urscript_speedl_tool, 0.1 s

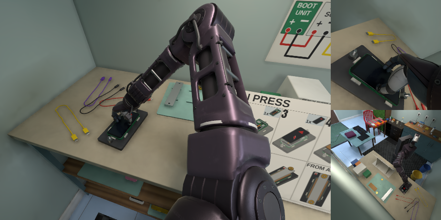R -178 473 422, -1 100 1, -91 -1 40, 43, tips 12 11 104, 20 67 105, 5 68 105, -8 34 55, -18 33 50. Base. Head -53 44. Camera 1364, 0 70 72, 100 0 0

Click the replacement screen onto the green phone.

speedl(in_tool([0.003, -0.001, 0.031, 0.00, 0.00, 0.04]), a=5)
rq_move(116)
set_thumb([0.000, 0.000, 0.000])
set_index([0.000, 0.000, 0.000])
set_middle([0.000, 0.000, 0.000])
set_ring([0.000, 0.000, 0.000])
set_little([0.000, 0.000, 0.000])
set_base([0.000, 0.000, 0.00])
set_head([0.00, 0.00])
